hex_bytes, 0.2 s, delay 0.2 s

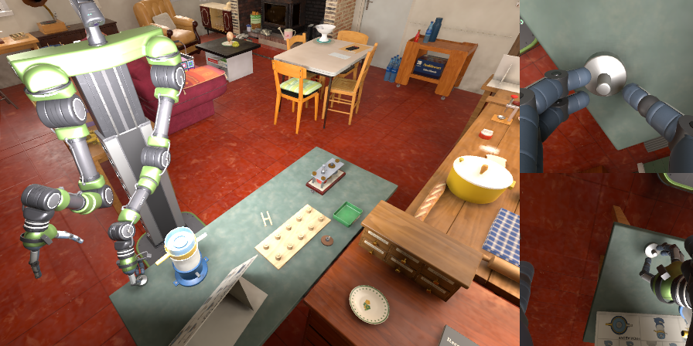R -718 809 512, 0 100 0, 44 0 90, 126, tips 0 -75 145, 12 74 147, -12 74 146. L -542 1065 568, 0 100 1, 21 1 -98, 28, tips 0 23 145, 12 -22 147, -12 -22 146. Base. Camera 1875, -2 66 75, 100 3 0

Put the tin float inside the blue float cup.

80080080080080080000F800800800800800800800800800800800800800800800C7D800800800800800800800800800800800800
